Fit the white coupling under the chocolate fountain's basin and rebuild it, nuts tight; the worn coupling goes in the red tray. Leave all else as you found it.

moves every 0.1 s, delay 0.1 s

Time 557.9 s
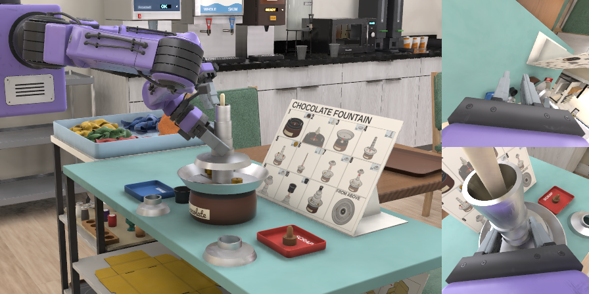C513 R505590628577564494492500400070e480528554 L495579731536584460557446438026e394522734

hold
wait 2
R496498500
R491494500
R480485501
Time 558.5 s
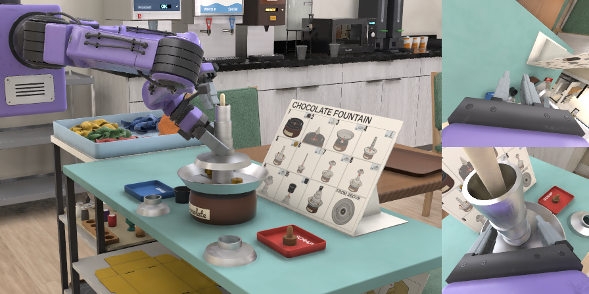C513 R504590628577564494492500400082e480528554 L495579731536584460557446438026e394522734

R469475502
R457466501500501500500
R450460498500504500500
R451464489500509501500e507469523 Le501500500
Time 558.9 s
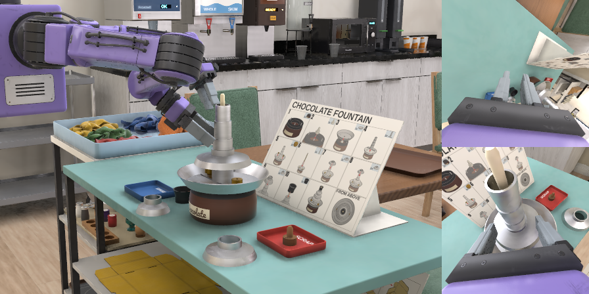C513 R492580628576564493491500400082e481525557 L495579731536584460557446438026e394522734

R459475476501515501500e504454525
R473493460501524502500e501448517
R489511445501532503500e497459502
R502525436501537504500e495480484
